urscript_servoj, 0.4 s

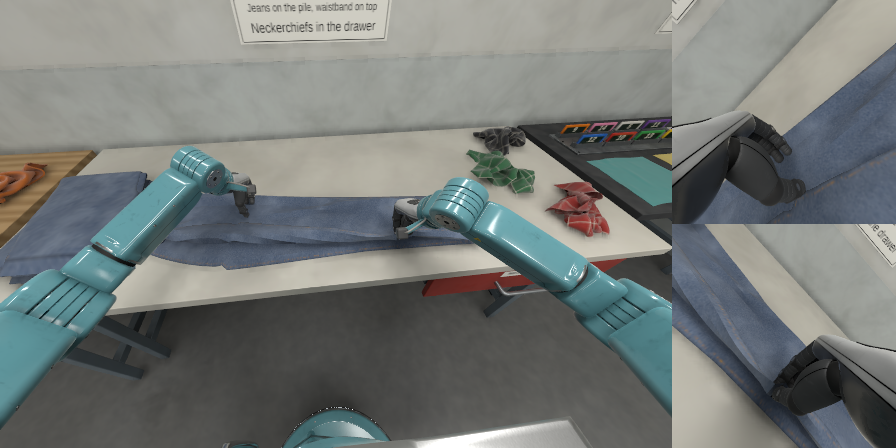R joints 45 43 -43 118 -149 83 -134, 512 -208 877, 0 0 -100, 100 8 0, 0, tips 14 44 122, 19 56 125, 3 54 124. L joints 62 25 -47 78 32 -73 33, 655 187 877, 0 0 -100, -100 5 0, 36, tips 15 -22 124, 21 -73 126, 4 -73 125. Torso joints 275. Base. Head -6 48. Camera 159 -8 1328, 67 -7 -74, -11 -99 0
servoj([0.7837, 0.7526, -0.7569, 2.0542, -2.6029, 1.4508, -2.3389]) # right
rq_move(255) # right
set_thumb([0.014, 0.044, 0.122]) # right
set_index([0.019, 0.056, 0.125]) # right
set_middle([0.003, 0.054, 0.124]) # right
servoj([1.0883, 0.4279, -0.8165, 1.3528, 0.5502, -1.2694, 0.5743]) # left
rq_move(159) # left
set_thumb([0.015, -0.022, 0.124]) # left
set_index([0.021, -0.073, 0.126]) # left
set_middle([0.004, -0.073, 0.125]) # left
set_torso([0.275])
set_base([0.000, 0.000, 0.0000])
set_head([-0.1060, 0.8374])

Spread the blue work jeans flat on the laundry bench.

servoj([0.7348, 0.7629, -0.7435, 2.0790, -2.6194, 1.4315, -2.3474]) # right
rq_move(254) # right
set_thumb([0.018, 0.066, 0.111]) # right
set_index([0.020, 0.038, 0.117]) # right
set_middle([0.004, 0.047, 0.120]) # right
servoj([1.0902, 0.4241, -0.8179, 1.3486, 0.5474, -1.2679, 0.5748]) # left
rq_move(108) # left
set_thumb([0.015, -0.011, 0.125]) # left
set_index([0.021, -0.082, 0.126]) # left
set_middle([0.004, -0.082, 0.125]) # left
